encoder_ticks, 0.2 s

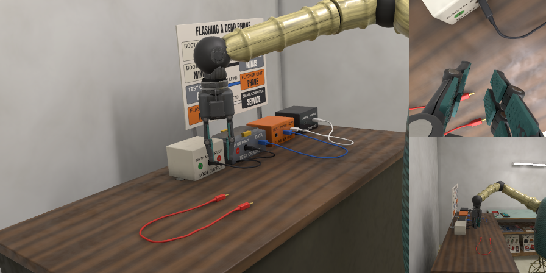R joints 115 33 69 106 -71 -79 109, 698 -55 95, -1 0 -100, -66 -75 1, 32. Torso joints 624. Base. Camera -106 685 400, 74 -63 -24, -67 -74 -8
3359,2425,2838,3257,1240,1148,3288,32,624,0,0,2048

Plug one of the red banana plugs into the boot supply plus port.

3374,2403,2824,3274,1253,1172,3487,32,623,0,0,2048
